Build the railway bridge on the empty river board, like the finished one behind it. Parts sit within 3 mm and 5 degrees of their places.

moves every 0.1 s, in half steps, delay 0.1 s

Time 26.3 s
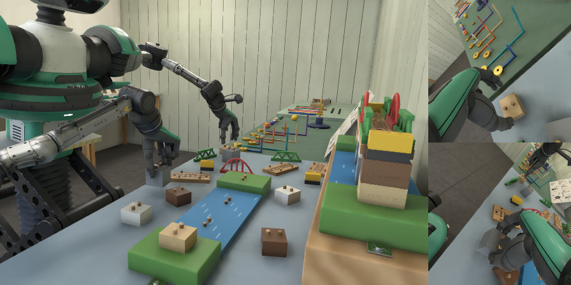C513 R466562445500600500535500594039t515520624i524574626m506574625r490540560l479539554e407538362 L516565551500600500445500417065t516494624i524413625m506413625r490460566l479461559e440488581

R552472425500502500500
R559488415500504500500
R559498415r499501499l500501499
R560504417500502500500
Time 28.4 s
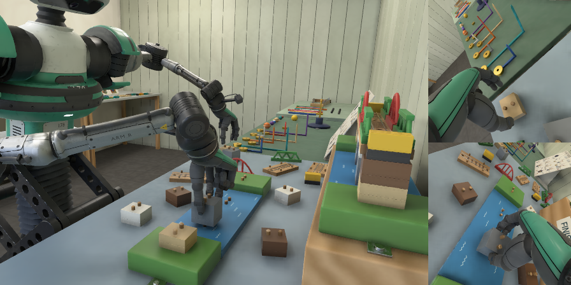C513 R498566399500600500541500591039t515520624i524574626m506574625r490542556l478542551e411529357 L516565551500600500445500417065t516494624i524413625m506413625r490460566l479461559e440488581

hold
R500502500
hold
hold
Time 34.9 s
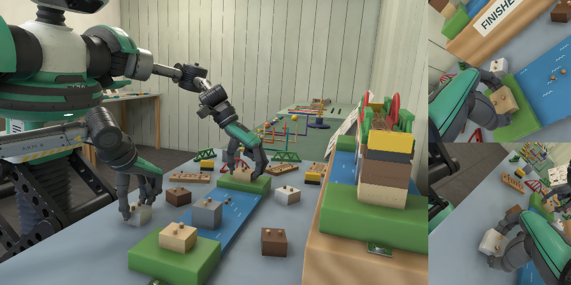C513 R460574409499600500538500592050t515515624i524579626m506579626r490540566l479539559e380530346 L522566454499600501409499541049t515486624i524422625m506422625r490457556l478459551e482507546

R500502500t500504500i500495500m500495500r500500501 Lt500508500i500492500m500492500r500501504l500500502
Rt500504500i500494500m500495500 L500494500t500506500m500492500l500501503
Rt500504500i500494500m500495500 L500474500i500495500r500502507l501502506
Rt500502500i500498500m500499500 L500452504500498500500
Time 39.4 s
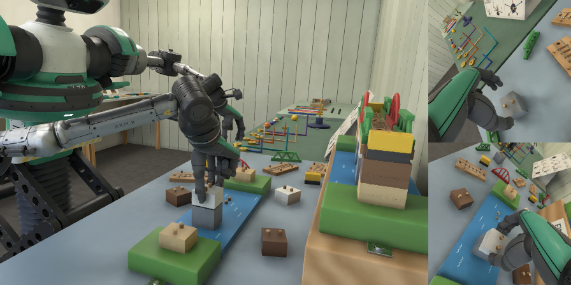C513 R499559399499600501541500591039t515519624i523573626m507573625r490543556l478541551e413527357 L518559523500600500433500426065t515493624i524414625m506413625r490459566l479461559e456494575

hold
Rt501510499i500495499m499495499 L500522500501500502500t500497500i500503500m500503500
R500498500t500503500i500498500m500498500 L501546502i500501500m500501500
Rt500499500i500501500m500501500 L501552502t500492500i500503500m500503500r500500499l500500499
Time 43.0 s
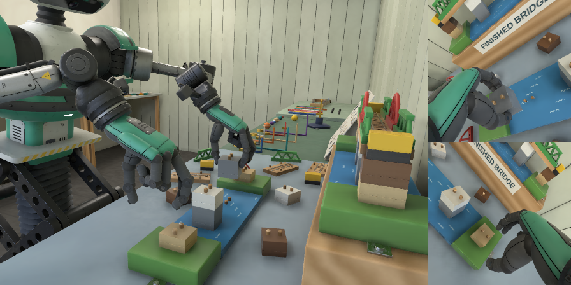C513 R478550369500600499599500487059t515509625i524583626m506584625r490540566l479539559e376518341 L511554434500600501405500531045t515484624i524423625m506423625r490458556l478458551e490506526

L498540477497510499500
L501524493
hold
L500498500500500500500
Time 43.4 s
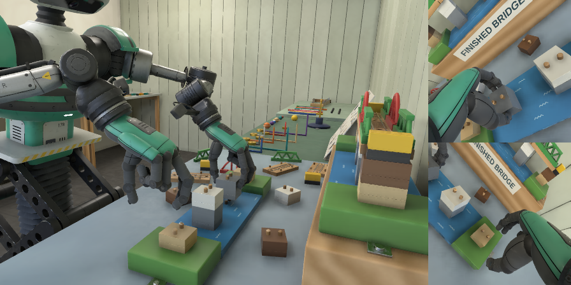C513 R478550369500600499599500487059t515509625i524583626m506584625r490540566l479539559e376518341 L511563426500600500408500540045t515484624i524423625m506423625r490458556l478458551e490510521

hold
hold
L500504504
L498510505501500502500
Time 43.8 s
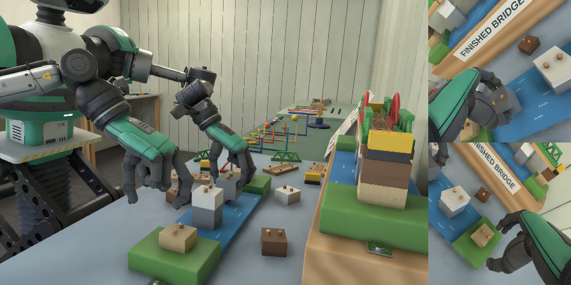C513 R478550369500600499599500487059t515509625i524583626m506584625r490540566l479539559e376518341 L510562426500600500408500540045t515484624i524423625m506423625r490458556l478458551e490510521

L498514505
L499516503
L500516500e501500497
L500514500
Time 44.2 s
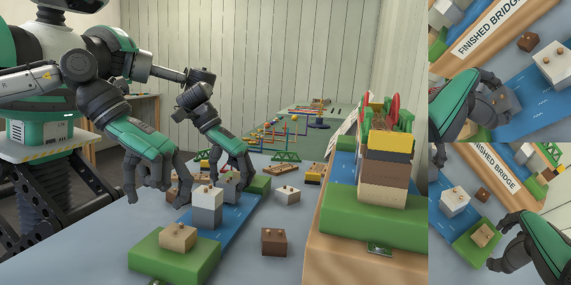C513 R478550369500600499599500487059t515509625i524583626m506584625r490540566l479539559e376518341 L510565427499600501408499540045t515484624i524423625m506423625r490458556l478458551e490511522

L500506500
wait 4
Lt500493499i500504499m500503499
Lt501500500i500501500m500501500
Lt500501500i500499500m500499500
Lt500501500i500498500m500498500
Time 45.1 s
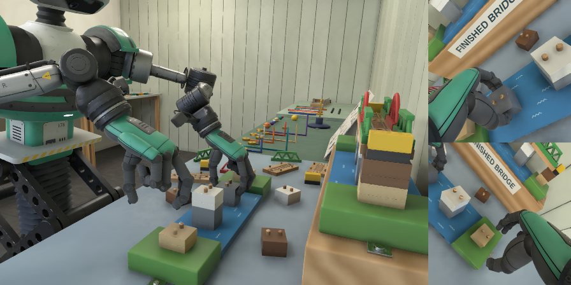C513 R478550369500600499599500487059t515509625i524583626m506584625r490540566l479539559e376518341 L510567427499600501408499540047t516485624i524423625m506423625r490458556l478458551e490511522

L498498501t500501500i500497500m500497500
Lt500502500i500497500m500497500
L500498500t500508500i500492500m500492500r500500503l501502502
L500494500r500501503l500501503
L500476500t500505500r500502507l501502505
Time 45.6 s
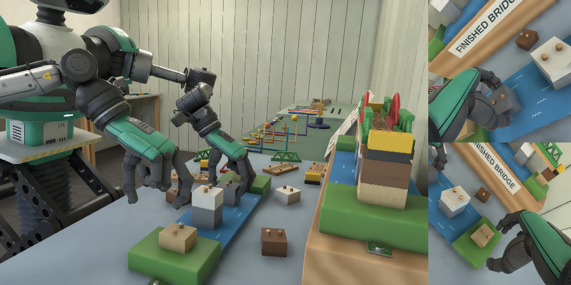C513 R478550369500600499599500487059t515509625i524583626m506584625r490540566l479539559e376518341 L510567427499600501408499540056t516489624i524418626m506418626r490458556l478459551e490511522

L503454501502502499500t500498500i500502500m500502500l500501504
L520444506500508500500r500500504l500500502
L543448514500516500500m500502500r500500502l500500502
L569468522500526500500r500500502
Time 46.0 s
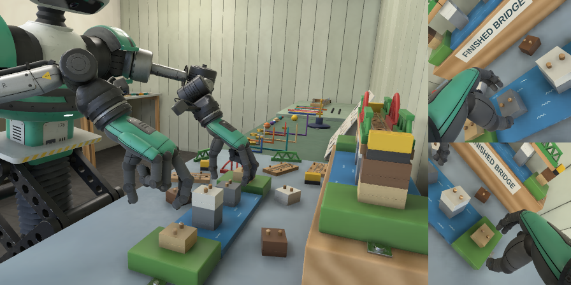C513 R478550369500600499599500487059t515509625i524583626m506584625r490540566l479539559e376518341 L512559427499600501409499543061t516491624i524416625m506416626r490460563l478460556e490508523

L589488529500532500500r500500502l501500502
L597504532500534500500e494488531
L597516532500536500500l501500501e495492519
L592528530499534498500
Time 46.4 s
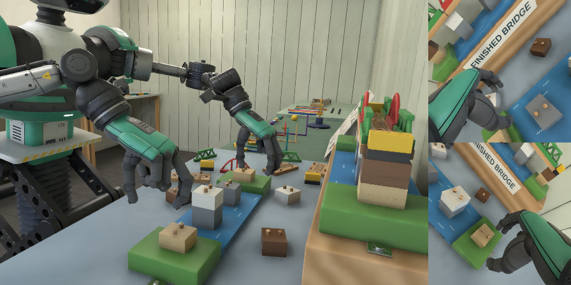C513 R478550369500600499599500487059t515509625i524583626m506584625r490540566l479539559e376518341 L529556433499600501421499561059t516490624i524416625m506416626r490460565l478460559e489505530

L585536528499530498500l500501501
L567534523499524498500
L544528516499518498500
L521516508
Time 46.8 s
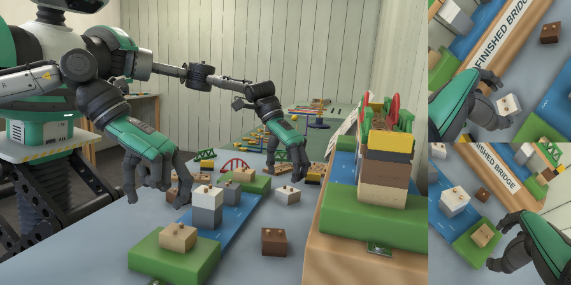C513 R478550369500600499599500487059t515509625i524583626m506584625r490540566l479539559e376518341 L547562438500600501436500577059t516490624i524416625m506416626r490460566l478461560e489506529

L507504501500502500500
hold
hold
L498522501498500501500t499497500i500503500m500503500
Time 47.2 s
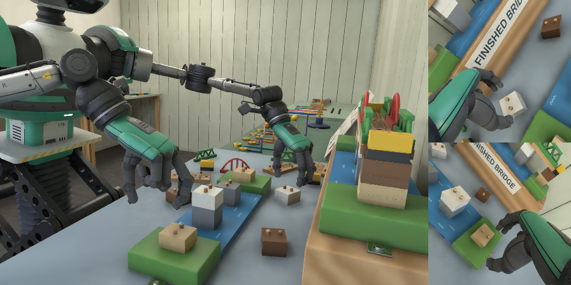C513 R478550369500600499599500487059t515509625i524583626m506584625r490540566l479539559e376518341 L549564439500600500439500580059t516490624i524416625m506416626r490460566l478461560e489507528

L498542501498502501500i500501500m500502500
L498548501t500493500i500503500m500504499r500500499l501500499
L500538500t500496500i500504500m500504500r500500501l501500500
L498524501t500496500i500505500m500505500
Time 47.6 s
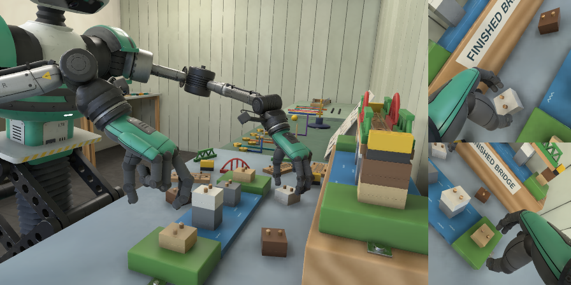C513 R478550369500600499599500487059t515509625i524583626m506584625r490540566l479539559e376518341 L549571439499600499440500580053t515487625i524418626m506419625r490460566l478461559e489510527

Lt500496500i500505500m500505500r500500501
L498500501i500505500m500505500
L500500500t500496500i500505500m500505500
Lt500501500i500505500m500501500
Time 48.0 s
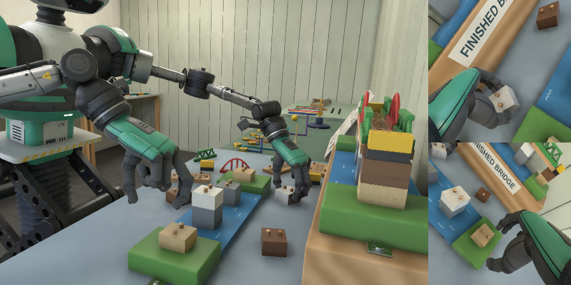C513 R478550369500600499599500487059t515509625i524583626m506584625r490540566l479539559e376518341 L549574439500600499440500580043t515482625i524424626m506425625r490460566l479461560e489512527

Lt500495499i500502499m500501499r500500499
Lt501489498i499503499m500503499r500500497l500500498
Lt501485497i499504499m500505498l501500497
Lt501487498i499506499m500506499r500500497
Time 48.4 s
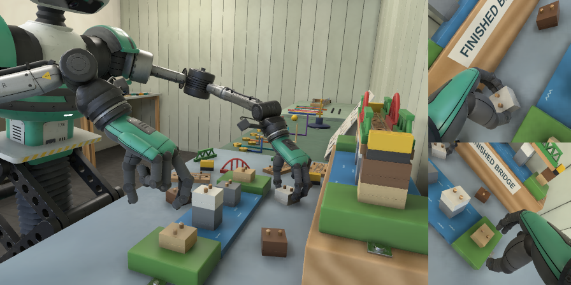C513 R478550369500600499599500487059t515509625i524583626m506584625r490540566l479539559e376518341 L549574439500600499440500580041t515482624i524426625m506426625r490460565l479461559e489512527

L498496501t501487498i500507499m500507499r500500497l501499497
L498480501r500500497
L497462499500502500500m500507498r500500497l500500498
L487444495500512500500r500500497l500500498e504474509
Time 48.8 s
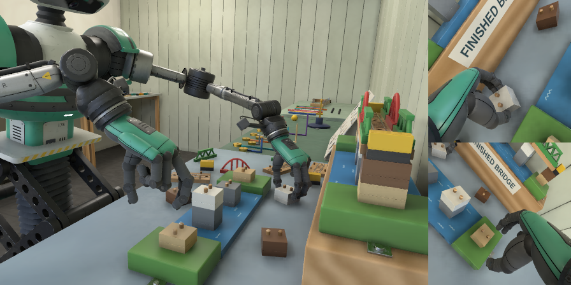C513 R478550369500600499599500487059t515509625i524583626m506584625r490540566l479539559e376518341 L549573439500600499440500580039t515481624i524426625m506426625r490460561l479460555e489511527

L472436491501522502500
L461444486501530502500r500499497l500499498
L454458485500534500500
L452468486500536500500
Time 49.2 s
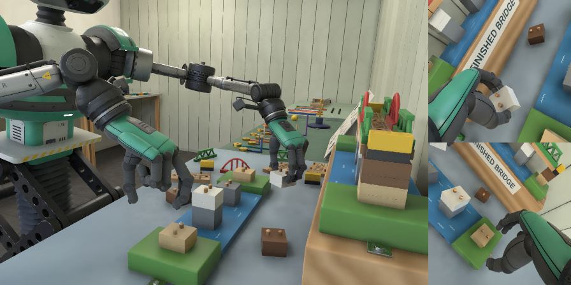C513 R478550369500600499599500487059t515509625i524583626m506584625r490540566l479539559e376518341 L544561437499600500452500588039t515481624i524426625m507426625r490460558l479460553e489507529

L454472485500536500500i499506499r500499499l500499499
L453478483501536502500
L452480484501536502500
L452484484500536500500r499499499l500499499
